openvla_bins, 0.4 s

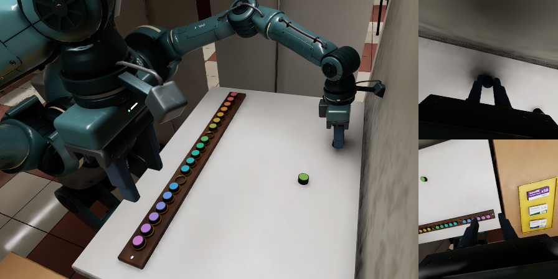R -85 45 361, 12 76 63, -40 62 -67, 44. L 335 0 741, 24 79 57, -40 61 -68, 23. Base. Camera 532, -12 -76 -63

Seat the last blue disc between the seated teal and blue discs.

128 128 128 128 128 128 101 127 124 125 128 131 130 36 128 128 128
